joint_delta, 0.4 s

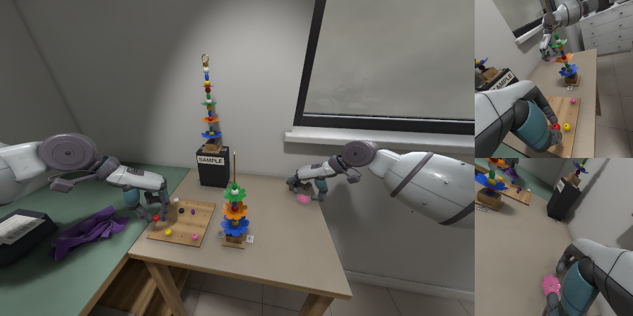R joints 105 51 -69 98 92 -62 -24, 776 -167 818, 0 0 -100, 42 91 0, 28, tips 24 25 133, 24 92 135, 9 54 93. L joints 107 88 -70 128 106 -57 -14, 540 309 888, -11 -8 -99, -62 79 0, 3, tips 22 -41 153, 24 -74 154, 9 -55 80. Torso joints 292. Base. Head 10 30. Camera 263 16 1267, 85 15 -50, 17 -99 0

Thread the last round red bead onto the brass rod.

R498500499499500502498501t500500500i500500500m500500500 L574423543495534407554497t501489497i501511497m500500500 T502 B500500500
